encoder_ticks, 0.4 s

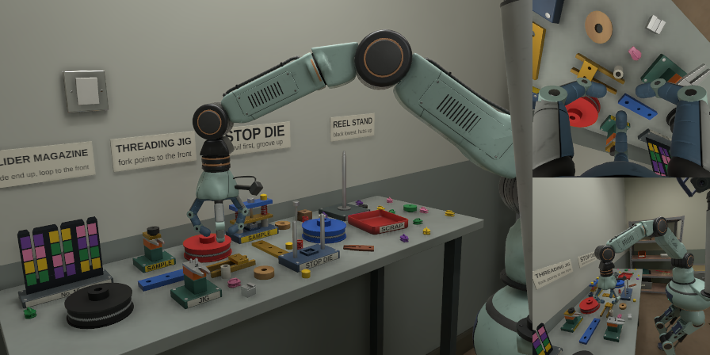R joints -35 37 70 -6 66 -46, 492 340 95, 2 0 -100, 12 99 0, 45, tips 0 -31 133, 26 15 133, -27 15 133. Torso joints 259. Base. Camera -243 922 414, 70 -69 -20, -71 -70 -4
1653,2467,2839,1981,2796,1520,45,0,-31,133,26,15,133,-27,15,133,259,0,0,2048

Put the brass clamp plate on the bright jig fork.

1720,2462,2908,1996,2736,1210,45,0,-31,133,26,15,133,-27,15,133,259,0,0,2048
